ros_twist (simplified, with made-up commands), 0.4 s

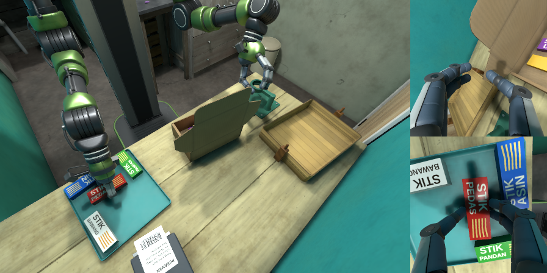R 591 -313 812, 0 -26 -97, -100 -7 1, 39, tips 0 -30 146, 12 26 147, -12 26 147. L 638 231 1008, 81 -32 -49, -59 -38 -71, 26, tips 0 22 146, 12 -21 146, -12 -21 146. Base. Camera 926 -194 1413, -45 35 -82, 56 82 5

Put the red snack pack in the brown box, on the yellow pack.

right_twist: {linear: {x: -0.009, y: 0.111, z: 0.100}, angular: {x: 0.01, y: -0.01, z: 0.39}}
right_gripper: {position: 0.022}
right_thumb: {thumb_x: 0.000, thumb_y: 0.016, thumb_z: -0.006}
right_index: {index_x: 0.000, index_y: -0.014, index_z: -0.006}
right_middle: {middle_x: 0.000, middle_y: -0.015, middle_z: -0.005}
left_twist: {linear: {x: 0.000, y: 0.000, z: 0.000}, angular: {x: 0.00, y: 0.00, z: 0.00}}
left_gripper: {position: 0.026}
left_thumb: {thumb_x: 0.000, thumb_y: 0.000, thumb_z: 0.000}
left_index: {index_x: 0.000, index_y: 0.000, index_z: 0.000}
left_middle: {middle_x: 0.000, middle_y: 0.000, middle_z: 0.000}
cmd_vel: {linear: {x: 0.000, y: 0.000}, angular: {z: 0.000}}
